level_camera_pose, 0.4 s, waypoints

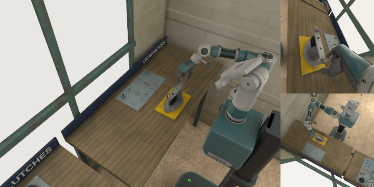R 275 948 1007, 0 100 0, -96 0 -27, 27, tips 14 18 124, 15 76 126, 6 43 74, -10 40 66, -21 39 59. Base. Camera 1091, 0 73 68, 100 0 0
R569737502500600500404500473027t500500500i500500500m500500500r500500500l500500500 B500500500

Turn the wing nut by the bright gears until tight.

R570736505500600500404500473027i499500500
